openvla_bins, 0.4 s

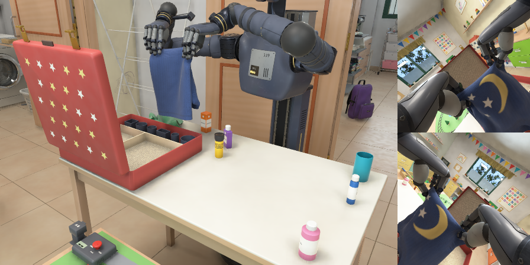R -146 -295 1178, -9 99 -5, -19 -7 -98, 1, tips 15 36 124, 21 53 126, 4 52 128, -13 47 122, -27 49 109. L -41 -264 1104, -39 91 16, 80 25 55, 0, tips 16 -34 124, 22 -51 126, 3 -46 125, -12 -47 122, -28 -49 109. Base. Camera 533, 0 -92 -38

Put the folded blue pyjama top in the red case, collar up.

144 137 156 128 127 128 0 128 128 128 128 128 128 128 128 128 128 128 128 128 128 128 145 136 156 128 127 127 0 128 128 128 128 128 128 128 128 128 128 128 128 128 128 128 128 128 128
